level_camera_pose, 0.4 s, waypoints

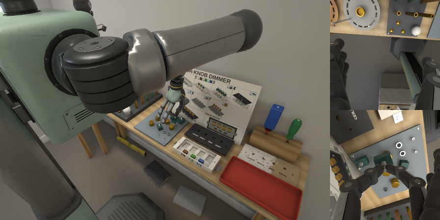R 19 538 663, -6 100 -4, -84 -8 -54, 1, tips 0 -11 145, 23 84 143, 0 8 146, -23 83 143. L -386 305 914, 0 100 0, 77 0 -64, 126, tips 0 76 145, 23 -74 147, 0 -74 147, -23 -74 147. Base. Camera 654, -4 61 79, 100 6 0
R505634416494600496416492446001t500500500i500500500m500500500r500500500 L403576479500600500577500436126t500500500i500500500m500500500r500500500 B500500500

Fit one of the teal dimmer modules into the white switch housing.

R514637393493600495418492443000t500508497i500498501m500487494r500495502
